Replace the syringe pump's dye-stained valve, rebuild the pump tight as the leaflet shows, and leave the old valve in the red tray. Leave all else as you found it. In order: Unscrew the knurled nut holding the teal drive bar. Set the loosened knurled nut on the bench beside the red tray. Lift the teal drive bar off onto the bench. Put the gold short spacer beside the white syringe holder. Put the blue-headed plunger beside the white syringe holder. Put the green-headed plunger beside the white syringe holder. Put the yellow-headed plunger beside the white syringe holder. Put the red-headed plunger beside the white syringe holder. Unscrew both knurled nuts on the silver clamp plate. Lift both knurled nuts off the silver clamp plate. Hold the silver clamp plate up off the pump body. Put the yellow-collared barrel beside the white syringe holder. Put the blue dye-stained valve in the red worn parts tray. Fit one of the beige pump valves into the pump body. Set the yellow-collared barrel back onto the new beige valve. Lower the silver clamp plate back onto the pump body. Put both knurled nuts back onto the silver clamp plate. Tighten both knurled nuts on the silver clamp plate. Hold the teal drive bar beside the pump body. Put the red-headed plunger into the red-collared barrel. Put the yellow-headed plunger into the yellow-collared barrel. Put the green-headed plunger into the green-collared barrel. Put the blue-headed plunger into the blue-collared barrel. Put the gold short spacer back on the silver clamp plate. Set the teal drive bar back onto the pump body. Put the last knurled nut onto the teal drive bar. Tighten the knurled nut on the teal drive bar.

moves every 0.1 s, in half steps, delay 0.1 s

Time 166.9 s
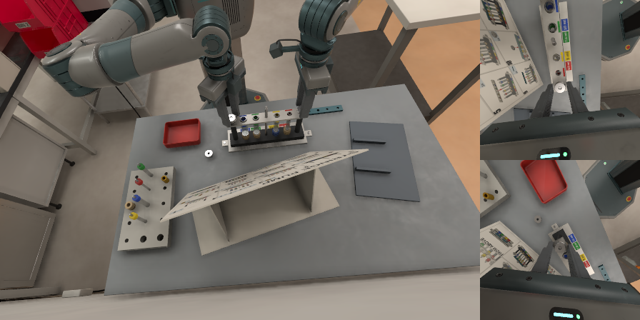C562 R482632355500600500566500575037e399579358 L535632358500600500503500600036e587554425

R500498502500624500500 L500498502500624500500
R500498502500640500500e499480504 L499498504500640500500e510534489
R500498502500644500500 L500498502500644500500
R500496502500646500500 L500498502500646500500
R500498502500646500500e499478506 L500498502500646500500e506534489
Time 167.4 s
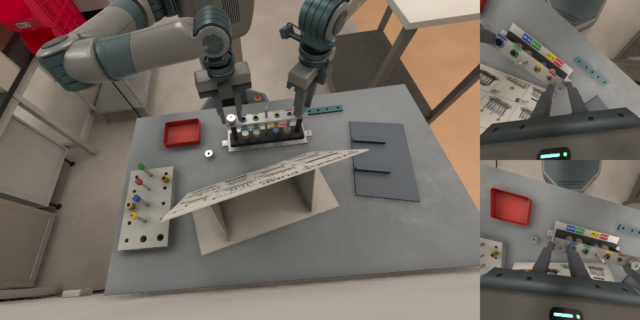C562 R482632355499600500599501486037e399575359 L535632358500600500585500552036e589561424

R500498502500646498500 L500498502500646500500
R500498502500646498500 L500498502500646500500
R499498504500646500500e499476506 L500498502500646500500e503528490
R500498502500646500500 L500498502500646500500
R500498502500646500500 L500498502500646500500
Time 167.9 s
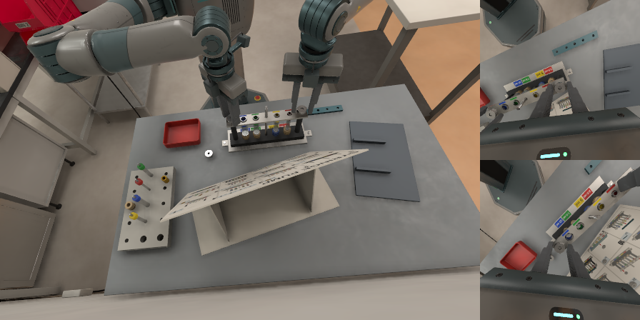C562 R483632355500600500547500412037e398569361 L535632358500600500593500462036e591566422

R500498502500648500500 L500498502500646500500e501526492
R498498502500648500500e501472508 L499500504500646500500
R500498502500646500500 L500498502500646500500
R500496502498646500500 L498498502500646500500
R499498504500646500500 L500498502500646500500e499526492
